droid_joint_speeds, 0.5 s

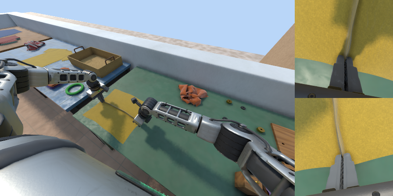R joints 56 -9 -92 69 57 -60 -1, 364 191 16, 6 35 -94, 99 -15 0, 2. L joints 69 68 -103 70 94 -56 -97, 411 505 13, 0 0 -100, -99 15 0, 2. Torso joints 477. Base. Head 23 48. Camera 112 30 548, 62 26 -74, 38 -92 0

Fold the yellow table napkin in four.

[0.04, 0.01, 0.02, 0.06, 0.01, -0.06, 0.03, 1.00, 0.04, 0.03, 0.02, 0.05, -0.02, -0.07, 0.02, 1.00, 0.000, 0.000, 0.000, 0.000, 0.00, 0.00]
